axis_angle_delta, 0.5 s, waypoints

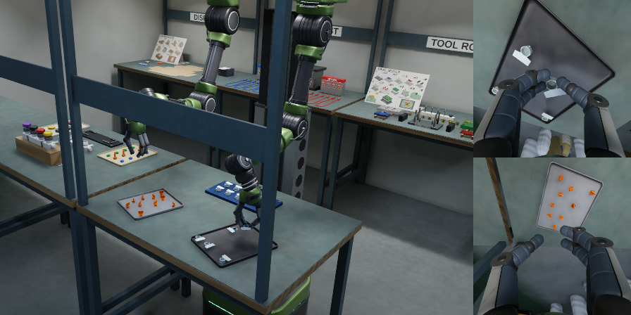R 563 -260 1048, 0 0 -100, -10 100 0, 26, tips 0 -22 145, 12 21 147, -12 21 147. L 504 256 888, 5 -10 -99, -22 97 -11, 12, tips 0 16 145, 12 -11 146, -12 -15 147. Base. Camera 1707 1076 1727, -75 -55 -37, -60 80 4

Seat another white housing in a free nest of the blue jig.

right position: 0.0 0.0 0.0; gripper: 2.6; thumb: 0.0 0.0 0.0; index: 0.0 0.0 0.0; middle: 0.0 0.0 0.0
left position: -11.9 -9.1 0.5; rotation: -0.15 -0.16 0.98 61.5; gripper: 0.0; thumb: 0.0 -0.3 -0.1; index: 0.0 0.0 0.0; middle: 0.0 0.5 -0.1
base: 0.0 0.0 0.0
